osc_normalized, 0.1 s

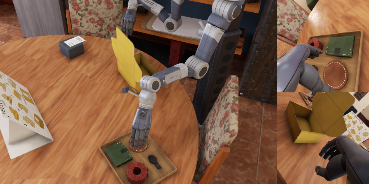R 353 -300 137, 15 21 -97, 55 80 25, 26, tips 15 26 124, 21 67 125, 4 67 125, -13 68 122, -27 70 110. L 574 434 77, 1 1 -100, -60 -80 -1, 96, tips 15 12 123, 21 -106 124, 4 -106 125, -13 -107 121, -28 -105 102. Base. Camera 856 1138 1038, -27 -68 -68, -94 35 2

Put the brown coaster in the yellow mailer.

[0.000, 0.000, 0.000, 0.000, 0.000, 0.000, 0.45, 0.000, 0.000, 0.000, 0.000, 0.000, 0.000, 0.000, 0.000, 0.000, 0.000, 0.000, 0.000, 0.000, 0.000, 0.000, -0.006, 0.001, -0.044, 0.000, 0.000, 0.000, -1.00, 0.000, 0.000, 0.000, 0.000, 0.000, 0.000, 0.000, 0.000, 0.000, 0.000, 0.000, 0.000, 0.000, 0.000, 0.000, 0.000, 0.000, 0.000]
